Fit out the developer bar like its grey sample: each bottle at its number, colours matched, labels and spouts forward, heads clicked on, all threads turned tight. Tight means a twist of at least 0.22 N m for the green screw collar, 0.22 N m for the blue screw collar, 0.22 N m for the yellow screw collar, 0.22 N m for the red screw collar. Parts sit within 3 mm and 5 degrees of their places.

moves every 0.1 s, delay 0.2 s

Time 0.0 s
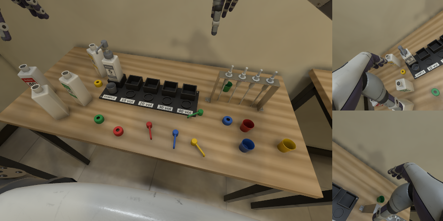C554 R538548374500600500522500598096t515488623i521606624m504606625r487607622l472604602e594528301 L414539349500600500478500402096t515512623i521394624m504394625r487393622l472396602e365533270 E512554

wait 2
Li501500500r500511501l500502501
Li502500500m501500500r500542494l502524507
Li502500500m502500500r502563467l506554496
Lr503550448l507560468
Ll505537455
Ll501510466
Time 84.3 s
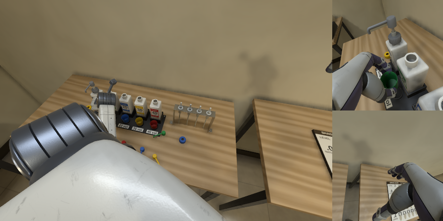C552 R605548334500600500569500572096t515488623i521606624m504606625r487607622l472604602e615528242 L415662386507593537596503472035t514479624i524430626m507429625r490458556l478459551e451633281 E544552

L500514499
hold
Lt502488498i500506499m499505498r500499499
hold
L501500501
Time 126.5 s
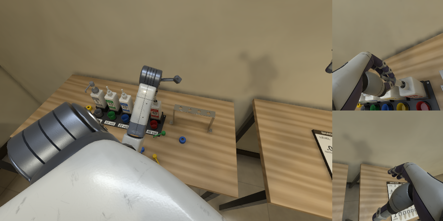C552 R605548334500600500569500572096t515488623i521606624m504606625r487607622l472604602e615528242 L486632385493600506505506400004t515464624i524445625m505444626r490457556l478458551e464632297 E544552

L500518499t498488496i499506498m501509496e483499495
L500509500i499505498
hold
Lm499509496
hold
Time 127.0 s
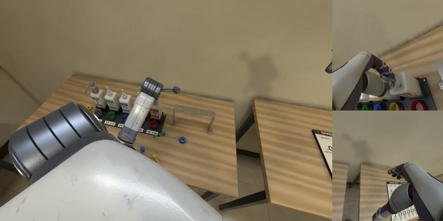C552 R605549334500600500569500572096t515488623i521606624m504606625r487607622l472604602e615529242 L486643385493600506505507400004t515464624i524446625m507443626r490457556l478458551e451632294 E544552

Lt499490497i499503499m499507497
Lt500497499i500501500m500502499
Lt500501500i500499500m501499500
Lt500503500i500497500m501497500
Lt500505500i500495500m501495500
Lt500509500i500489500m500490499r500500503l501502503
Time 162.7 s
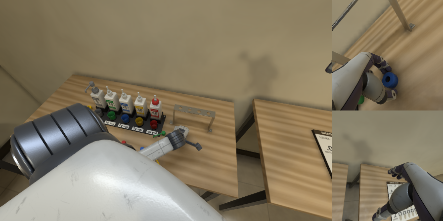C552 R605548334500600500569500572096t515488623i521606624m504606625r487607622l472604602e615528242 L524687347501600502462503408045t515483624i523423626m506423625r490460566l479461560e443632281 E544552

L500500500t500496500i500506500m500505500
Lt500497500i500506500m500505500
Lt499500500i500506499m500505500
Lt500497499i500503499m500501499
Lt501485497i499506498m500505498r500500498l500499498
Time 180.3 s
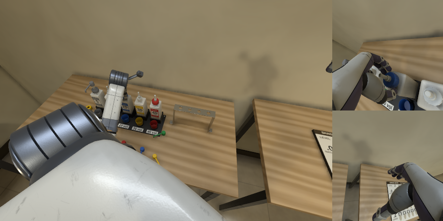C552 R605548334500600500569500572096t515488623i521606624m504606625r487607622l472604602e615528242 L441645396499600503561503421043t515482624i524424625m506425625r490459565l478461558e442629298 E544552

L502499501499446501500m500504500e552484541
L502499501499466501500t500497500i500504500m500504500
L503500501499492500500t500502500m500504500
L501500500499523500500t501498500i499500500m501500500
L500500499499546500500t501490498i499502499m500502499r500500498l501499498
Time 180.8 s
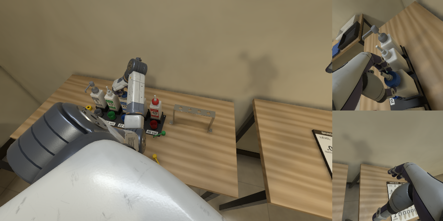C552 R605549334500600500569500572096t515488623i521606624m504606625r487607622l472604602e615528242 L441646396497600501600503492034t515478624i524429625m506430625r490459566l478461560e468625314 E544552

L500500499500556500500t501482496i499505499m500505498r500500497
L500500499500559500500t501481495i499510498m499508497l501499497
L500500500500560500500i499511498r500500497
L500500500500559500500t500483495i499513497m500509497r500500497l501500498
L500500500500559499500l500500498
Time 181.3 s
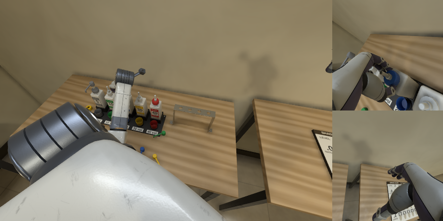C552 R605548334500600500569500572096t515488623i521606624m504606625r487607622l472604602e615528242 L441646396498600502557503418029t516474624i523428625m506432624r490459563l479460557e452630301 E544552

L500500500500559499500r500500497l500500498
L500500500500559499500t501482496l500500498
L499500501500559499500e454467519
L499500501500559499500t501481495m500507498r500499497l500499498
L500500501499558499500
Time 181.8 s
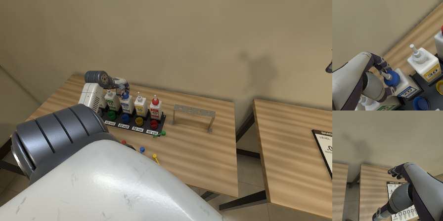C552 R605548334500600500569500572096t515488623i521606624m504606625r487607622l472604602e615528242 L441646396500600502453502412029t515475624i524429625m506433624r490460559l479460554e421620296 E544552

L500500501499559499500
L500501501499559499500r500499499l500499499
L500501501500558499500
L499500501500554500500
L499499501500534500500
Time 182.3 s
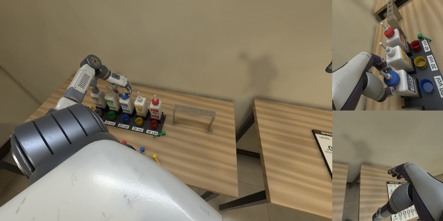C552 R605548334500600500569500572096t515488623i521606624m504606625r487607622l472604602e615528242 L441646396502600500400502500029t515475624i524429625m506433624r490458556l478459552e410602317 E544552

L499499500500512500500t501484496i499510498m500506498r499499499l500500499
Lt501487497i499509499m500505499
Lt501488497i499508499
hold
hold
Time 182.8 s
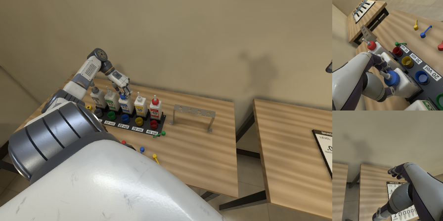C552 R605548334500600500569500572096t515488623i521606624m504606625r487607622l472604602e615528242 L441646396502600499409502540029t515475624i524429625m506432625r489457556l478458551e414594331 E544552

L501500501t500490498i499506499m500504499
L501500501500499500500t500497500i500502500m500501500
Lt500501500i500499500m500499500
L500500500500495500500t500503500i500497500m500497500
L500501499500477500500t500504500i500495500m500495500
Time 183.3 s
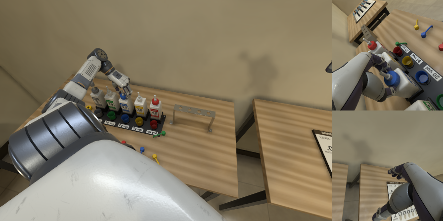C552 R605548334500600500569500572096t515488623i521606624m504606625r487607622l472604602e615528242 L441646397502600499408502540031t515477624i524429626m506432625r489457556l478458551e414594331 E544552

L501501499500457500500t500505500i500495500m500493500r500502504l501501504
L499500498500447500500i500498500m500495500r500501503l501501503
L499498499501445500500r500502506l501502506
L500499499501444500500l500500503e500529451
L501500500501445500500i500501500l500500503
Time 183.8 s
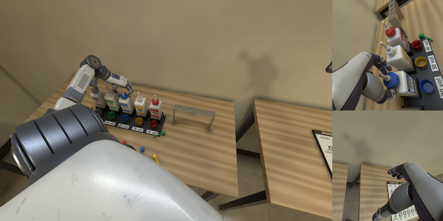C552 R605548334500600500569500572096t515488623i521606624m504606625r487607622l472604602e615528242 L441646396502600500403501477043t514482624i524423626m506425625r490459559l478459554e409602317 E544552

L501500500501444500500r500500502e516528463
L501500500501445500500r500500502l501500502
L501500500501445500500e538531483
L502500501501445500500r500500502
L503500501500445500500r500500502l500501501
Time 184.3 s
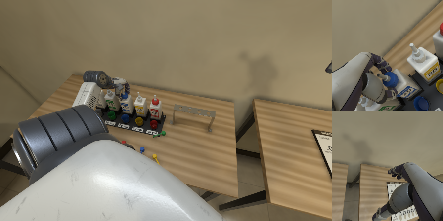C552 R605548334500600500569500572096t515488623i521606624m504606625r487607622l472604602e615528242 L441646396500600502470502404043t515483624i524424626m506424625r490460564l478460558e415617296 E544552

L502500501500444501500
L502501501499445501500
L502501501499445501500
L502500501499445501500l501500500e552498535
L502500501499445501500t500495500i500506500m500505500
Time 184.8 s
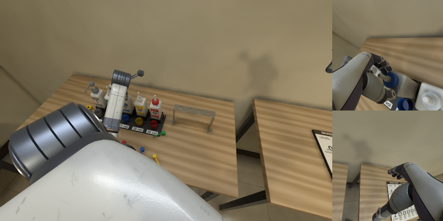C552 R605548334500600500569500572096t515488623i521606624m504606625r487607622l472604602e615528242 L441646396499600503567503425043t515483624i524424626m506424625r490460566l478461559e443629298 E544552

L501500502500444500500e557483542
L502499501499448500500t500495500i500506500m500505500e561476542
L504500500498469500500t500496500i500505500m500505500
L503500500499493501500t501495499i499504499m500502499
L500500500499521501500t503481495i498509497m499508497r500500498l500500498
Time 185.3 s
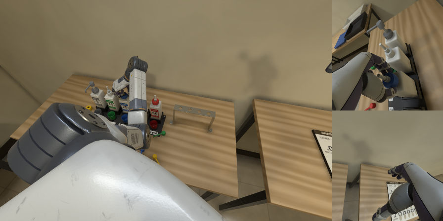C552 R605548334500600500569500572096t515488623i521606624m504606625r487607622l472604602e615528242 L441646397498600501599502512034t514479624i524430626m506429625r490460566l479461559e472623318 E544552

L500500499499544500500t505468489i498515495m499514494r500500497e471520466
L500500499499554500500t504465487i498518495m499516494l501500497
L500500499500556500500t503466487i498519494m500517494r500500497
L500500500500557500500t502466487r500500497l501499498e451510465
L500500500500555500500i497519494l500500498
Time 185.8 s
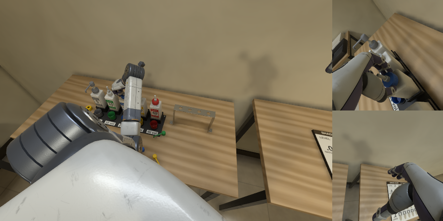C552 R605548334500600500569500572096t515488623i521606624m504606625r487607622l472604602e615529242 L441647397497600501589503454029t516475624i524431625m505431625r490460563l479461557e465628309 E544552

L500500500500555499500t501468489i497518495m500515494r500500497l500500498
L499500500500556499500t501471490i497516495m500514495l500500498
L499500500500556499500t500474492i497515496m500513496r500499497l500499498
L500500500499556499500t500477493i497513496m500511496l500499498
L500500501499556499500t500479494i498512497m500510496r500499498
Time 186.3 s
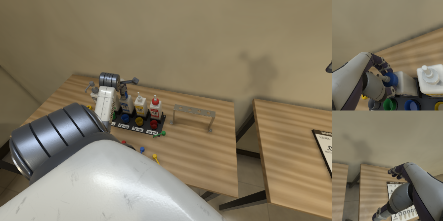C552 R605548334500600500569500572096t515488623i521606624m504606625r487607622l472604602e615528242 L441646396499600502506503400029t516476624i525432625m506431625r490460559l479460553e437628295 E544552

L499500501500555499500t500480495i498511497m500509497r500499499l500499499e462469522
L499500501500555499500r500499499l500499499
L499500501500556499500t500477494i498512497m500510497r500499499e484471540
L499500501499556499500t500475492m500511496r500499499
L499500501499552499500t500474492i498513496r500498499
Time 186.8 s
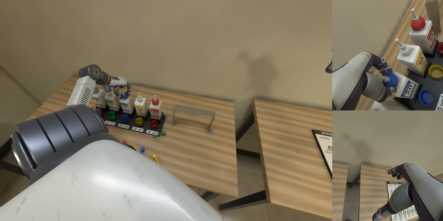C552 R605548334500600500569500572096t515488623i521606624m504606625r487607622l472604602e615528242 L441647396501600502417501444030t515477624i524432625m506431625r490459557l478458551e413613303 E544552

L499499501500533499500
Lt498473491i498515496m500512496
L499499499500502500500t495472490i498517495m501512495
Lt494471489m501512495
L500499500t493471490
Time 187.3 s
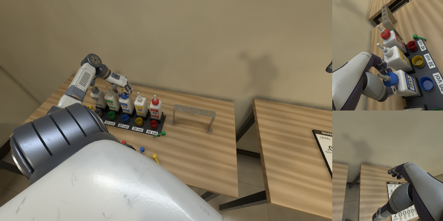C552 R605548334500600500569500572096t515488623i521606624m504606625r487607622l472604602e615528242 L441646396502600500400502500029t520476624i523431625m505432625r490457556l478458551e411602319 E544552

hold
Lt492472490i499517495
Lt491473491i499516496m500511496
L500499499500503500500t490475491i499515496
L500500500500509500500t490476492i498514496m501510496
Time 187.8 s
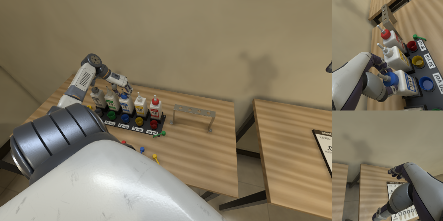C552 R605548334500600500569500572096t515488623i521606624m504606625r487607622l472604602e615528242 L441646396502600500400502499029t519476624i524431625m506432625r490457556l478458551e411602320 E544552

L500500500500512500500t490478492
Lt489478493m501510497
hold
Lt489474491i499515496m501511496
hold
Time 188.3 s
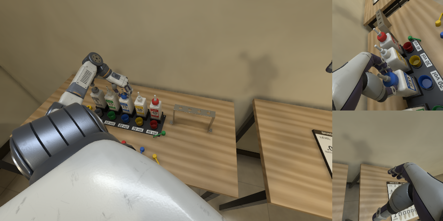C552 R605548334500600500569500572096t515488623i521606624m504606625r487607622l472604602e615528242 L441646396502600500400502510030t518476624i523431625m506432625r490457556l478458551e412600322 E544552

Lt494484496i499509498m501507498
Lt499498500i499501500m500501500
Lt500502500i499498500m500498500
Lt499504500i500496500m500496500
Lt498507500i500493500m500492500r500501501l500501501
Lt497507500i500493500m500492500r500501502l500500503
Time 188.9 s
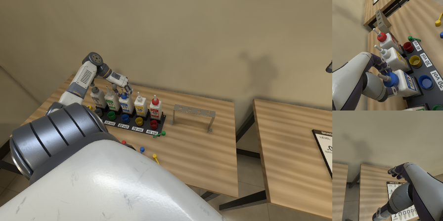C552 R605548334500600500569500572096t515488623i521606624m504606625r487607622l472604602e615528242 L441646396502600500401502510034t520478625i523429626m505430625r490457556l478458551e412600323 E544552

Lt497504500i500496500m501495500r500502506l500501503
Lr500501504l501502506
L500496500r500501507
L500486500r500501505l500500503
L500477500500498500500t499499500r500501503l500500502
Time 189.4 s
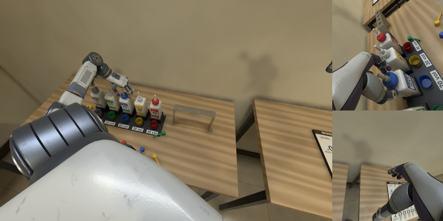C552 R605548334500600500569500572096t515488623i521606624m504606625r487607622l472604602e615528242 L441646396502600500401502511048t516485624i523422626m506422625r490459561l478461556e412600323 E544552

L500471500500493500500r500500501
L500469500500485500500r500500501
L501471500500476500500
L501476499499471500500
L500477499500469500500
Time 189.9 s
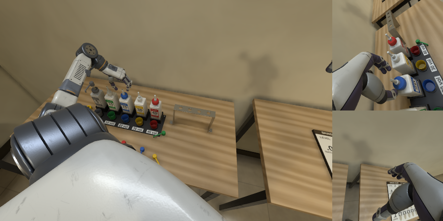C552 R605548334500600500569500572096t515488623i521606624m504606625r487607622l472604602e615528242 L441632397502600501400502494047t515484624i523422626m506422625r490460566l478461559e409598321 E544552

L500479500500471500500
L500483500500477499500
L500489500500485499500
L500495500500493500500
hold
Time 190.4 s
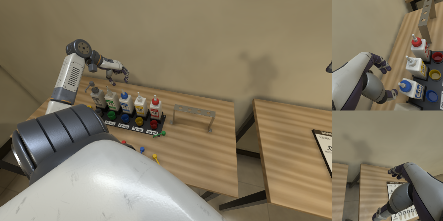C552 R605548334500600500569500572096t515488623i521606624m504606625r487607622l472604602e615528242 L441621397502600502415503448047t515484624i523422626m506422625r490460566l478461559e407603312 E544552

L500501500500500500500
hold
L500500500 B499502503
B495509516
B489519533
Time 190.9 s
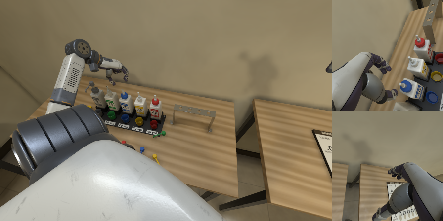C552 R605548334500600500569500572096t515488623i521606624m504606625r487607622l472604602e615528242 L441621396502600502417502444047t515484624i523422626m506422625r490460566l478461559e408604311 E544552

B484528548
B484532553
B487530548
B491521534
B496509515
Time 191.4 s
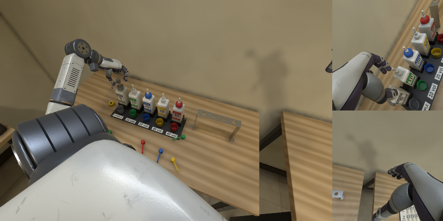C552 R605548334500600500569500572096t515488623i521606624m504606625r487607622l472604602e618528238 L441621396502600502417503444047t515484624i523422626m506422625r490460566l478461559e412604311 E544552

hold
hold
hold
hold
hold
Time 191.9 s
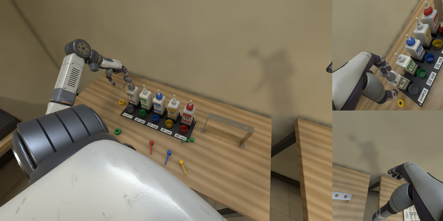C552 R605549334500600500569500572096t515488623i521606624m504606625r487607622l472604602e613528243 L441620397502600502417502445047t515484624i523422626m506422625r490460566l478461559e406604312 E544552

hold
hold
hold
hold
L493504507500494500500t500501500
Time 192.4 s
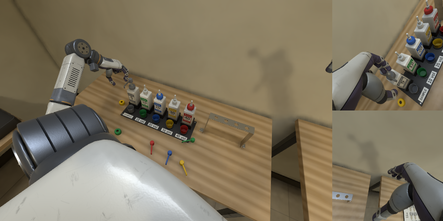C552 R605548334500600500569500572096t515488623i521606624m504606625r487607622l472604602e615528242 L441621396502600502417503445047t515484624i523422626m506422625r490460566l478461559e408604311 E544552

L486510515500486500500i500499500m500499500
L481518522500479500500
L479525526500475500500t500501500
L479535528500473500500
L479545527501475500500t500501500i500499500m500499500
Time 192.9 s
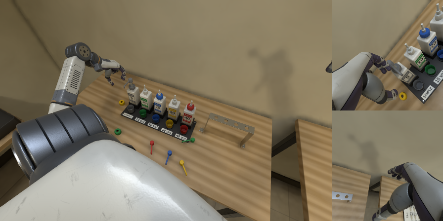C552 R605548334500600500569500572096t515488623i521606624m504606625r487607622l472604602e615528242 L435626403502600502432502427048t515485624i523422626m507421625r490460566l478461559e409605311 E544552

L482553523501479500500
L485557517500483500500
L490558512500488501500
L494558509501491501500
L497556505501495501500
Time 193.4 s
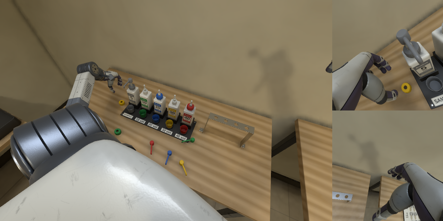C552 R605548334500600500569500572096t515488623i521606624m504606625r487607622l472604602e615528242 L425653415502600501465502406050t515485624i523421626m507420625r490460566l478461559e416611312 E544552

L498549502501497501500
L499539501
L500526501
L500512500
L500504499
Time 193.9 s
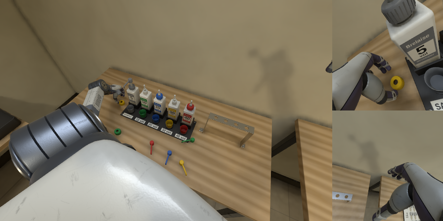C552 R605548334500600500569500572096t515488623i521606624m504606625r487607622l472604602e615528242 L424678418501600502472502404050t515486624i523421626m507420625r490460566l478461559e424615314 E544552

hold
hold
L500507501m500501500
L500515501t500499500i500501500
L500517501t500492499i500504499m500503499r500500499l501500500
L500514500t500499500i500501500m500501500r499500500
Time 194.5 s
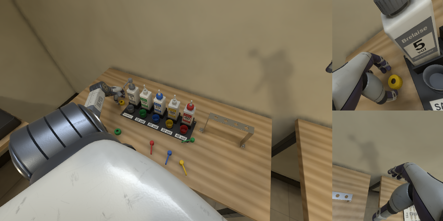C552 R605548334500600500569500572096t515488623i521606624m504606625r487607622l472604602e615528242 L424681418501600503472503404050t515486624i523421626m507420625r490460566l478461559e426616315 E544552

L500508500t501491499i500505499m500505499r500500499l500500499
Lt500502500i500499500m500500501r500500501l500500501
Lt500503500i500499500l500500501
hold
Lt500496500i500504500m500505500
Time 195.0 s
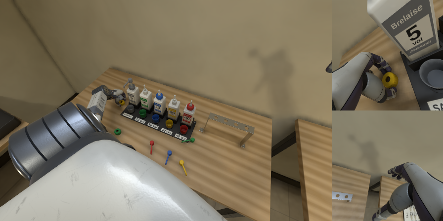C552 R605548334500600500569500572096t515488623i521606624m504606625r487607622l472604602e615528242 L424687418501600503472503404039t515479624i523425625m506424625r490460566l479461559e428615317 E544552

Lt500495500
Li500504500m500506499
Lt500497500i500504500m500505500
Lt500497500i500504500m500505500
Lt500502500i500504500m500499500
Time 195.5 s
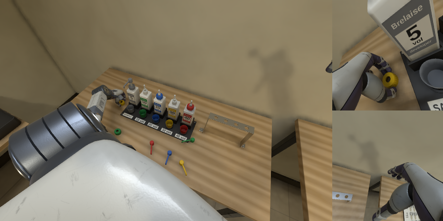C552 R605548334500600500569500572096t515488623i521606624m504606625r487607622l472604602e615528242 L424687418500600503472503404036t515479624i523427625m507428625r490460567l479461560e428615317 E544552

Li500504500
Lt501490498i500503499m500506498r500500498l500500499
Lt502479495i499506498m499511497r500500497l501500497
Lt501485497i500503499m500507498r500500497
L500498500t501485497i499506499m500508498r500500497l501499497
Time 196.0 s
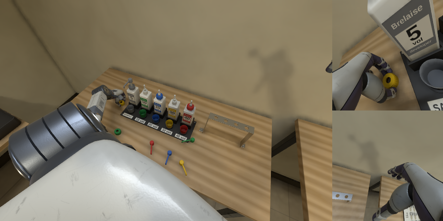C552 R605548334500600500569500572096t515488623i521606624m504606625r487607622l472604602e615528242 L424687418500600503472503404032t515478624i524431625m507431625r490460566l478461559e428615317 E544552

L500487500t501483496i499508498m500509497r500500497
L500474500t501481496i499509498m499510497r500500497l500500498
L501459500m499511497r500500497l500500498
L502448499500499499500t501481495r500500497l500500498
L503441499500497499500t501479494i499510498m500511496l500499498e487496492
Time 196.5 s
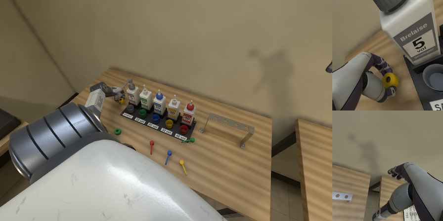C552 R605548334500600500569500572096t515488623i521606624m504606625r487607622l472604602e615528242 L424679418500600503472503404031t516477624i524431625m506431625r490460561l479460555e426615315 E544552

L505438498500496500500t501476493i499511497m500512495r500499498l500499498e489495495
L509438497499495500500t501474492i498512497m500514495r500499498l500499498e491495499
L513438496499493500500t502472491i498513496
L518440493499489500500m500514495r499499499l500499499
L523444491500486500500
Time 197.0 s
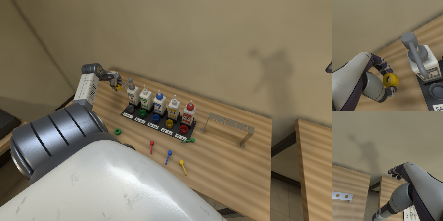C552 R605548334500600500569500572096t515488623i521606624m504606625r487607622l472604602e615528242 L427647417501600503479503402030t515476624i524431625m506432625r491459557l478459552e419613311 E544552

L530454489500482499500
L537466487499478499500r500498499
L544481485499474500500
L550491483499472500500
L556495481499471500500
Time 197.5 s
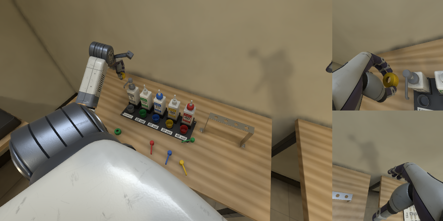C552 R605548334500600500569500572096t515488623i521606624m504606625r487607622l472604602e615528242 L442622411500600503512503401030t515476624i524432625m506431625r490457556l478458551e422613315 E544552

L559496480499473500500
L561496479500476500500
L560497479500480500500e563510509
L555497481499486500500e584515494
L551498482499491500500e590513483
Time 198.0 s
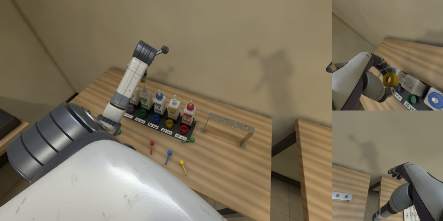C552 R605548334500600500569500572096t515488623i521606624m504606625r487607622l472604602e615528242 L472619400499600503558503419030t515476624i524432625m506431625r490457556l478458551e443618323 E544552

L551499481499493500500e579505479
L554502480499494500500e565499479
L553507481500494501500t501479494i499509498m500511496e550497479
L543516484500495501500t500481495i499508498e531499481
L529522489500497500500t501478494i498510498m500512496
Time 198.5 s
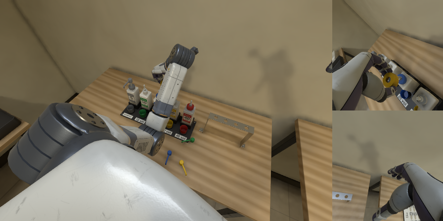C552 R605548334500600500569500572096t515488623i521606624m504606625r487607622l472604602e615528242 L501619389499600502571502429030t515476624i524432625m506431625r490457556l478458551e484622315 E544552

L515524495t501476493m500513495
L505520498t501475492i498511497
hold
hold
hold
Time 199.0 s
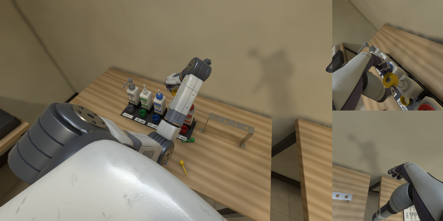C552 R605548334500600500569500572096t515488623i521606624m504606625r487607622l472604602e615528242 L512629385498600502574503432030t515476624i524431625m507431625r490457556l478458551e493623307 E544552

hold
L500505502499500501500
L499511503
L499519502
L500525501
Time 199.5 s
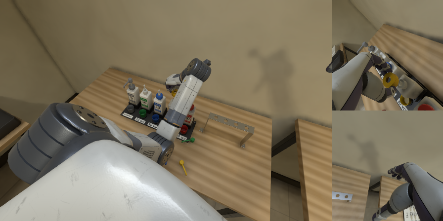C552 R605548334500600500569500572096t515488623i521606624m504606625r487607622l472604602e615528242 L512630385498600501574503432030t515476624i524431625m507431625r490457556l478458551e493623307 E544552

L500525500
L500521500
L500517499
L500513500
L500507500
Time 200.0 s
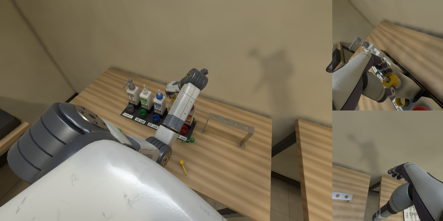C552 R605548334500600500569500572096t515488623i521606624m504606625r487607622l472604602e615528242 L512642386498600501574502432030t515476624i524431625m507431625r490457556l478458551e490626303 E544552

hold
Lt503472491i498512496m499514494
hold
L500502500500504501500i499512497
L500502500500524501500i499512497
L500501501500545500500e440513503
